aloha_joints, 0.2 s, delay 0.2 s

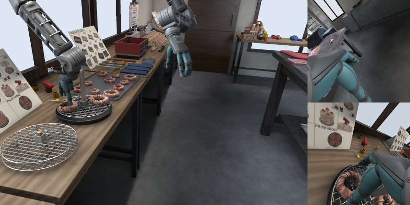R joints 64 51 -115 85 97 -76 -152, 326 -354 950, 0 1 -100, -100 -8 0, 96, tips 15 -9 124, 24 103 125, 6 103 125, -10 42 61. L joints 33 18 -53 94 8 -78 53, 562 45 1102, 0 0 -100, -100 0 0, 96, tips 15 12 123, 21 -106 124, 4 -106 125, -13 -107 122. Torso joints 638. Base. Camera 1310 -490 1368, -78 46 -42, 49 87 5
[0.582, 0.317, -0.925, 1.644, 0.140, -1.353, 0.926, 1.00, 0.015, 0.012, 0.123, 0.021, -0.106, 0.124, 0.004, -0.106, 0.125, -0.013, -0.107, 0.122, 1.123, 0.887, -2.013, 1.482, 1.687, -1.322, -2.657, 1.00, 0.015, -0.009, 0.124, 0.024, 0.103, 0.125, 0.006, 0.103, 0.125, -0.010, 0.042, 0.061, 0.638, 0.000, 0.000, 0.000]

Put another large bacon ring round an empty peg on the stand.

[0.583, 0.317, -0.925, 1.646, 0.141, -1.356, 0.925, 1.00, 0.015, 0.012, 0.123, 0.021, -0.106, 0.124, 0.004, -0.106, 0.125, -0.013, -0.107, 0.122, 1.202, 1.074, -2.073, 1.862, 1.594, -1.321, -2.458, 1.00, 0.015, -0.009, 0.124, 0.024, 0.103, 0.125, 0.006, 0.102, 0.125, -0.010, 0.041, 0.065, 0.637, 0.000, 0.000, 0.000]
